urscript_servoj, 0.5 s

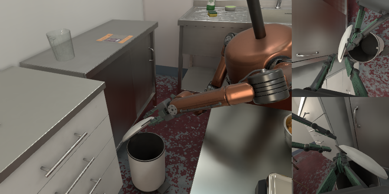R joints 43 0 -39 94 -38 -46 -130, 780 128 547, 91 33 -26, 33 -94 -5, 0. L joints -55 143 61 93 -80 14 -90, 807 169 600, 59 -41 -70, -46 54 -71, 39. Torso joints 35. Camera 854 1012 1316, -3 -83 -56, -100 8 -6
servoj([0.7501, -0.0062, -0.6857, 1.6456, -0.6656, -0.8001, -2.2745]) # right
rq_move(255) # right
servoj([-0.9683, 2.4901, 1.0725, 1.6190, -1.4021, 0.2362, -1.5728]) # left
rq_move(184) # left
set_torso([0.035])

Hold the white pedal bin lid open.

servoj([0.7571, 0.0007, -0.6809, 1.6538, -0.6521, -0.8073, -2.2818]) # right
servoj([-1.0576, 2.5616, 1.1299, 1.5264, -1.3973, 0.2234, -1.5931]) # left
